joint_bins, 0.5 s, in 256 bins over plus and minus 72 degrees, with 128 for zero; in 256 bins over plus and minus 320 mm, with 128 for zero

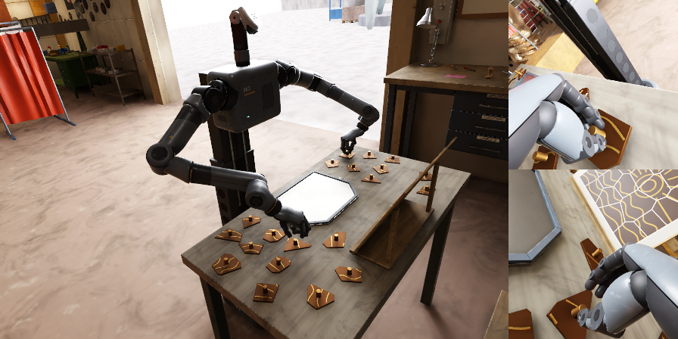R joints 5 65 -37 115 57 -34 -5, 486 -231 54, 5 6 -100, 71 70 7, 26, tips 17 26 123, 25 69 125, 6 68 125, -13 40 67. L joints -19 69 -3 96 103 -93 -124, 267 472 37, -3 -6 -100, 50 86 -7, 5, tips 16 -32 123, 24 -54 125, 6 -54 124, -13 -40 61. Torso joints 790. Base. Camera 1073 -907 802, -66 58 -47, 70 71 -10

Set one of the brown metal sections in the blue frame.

128 128 128 128 128 128 128 69 128 128 128 128 128 128 128 128 128 128 128 128 118 132 133 164 131 139 156 0 128 126 127 128 129 128 128 129 128 128 127 127 128 128 128 128
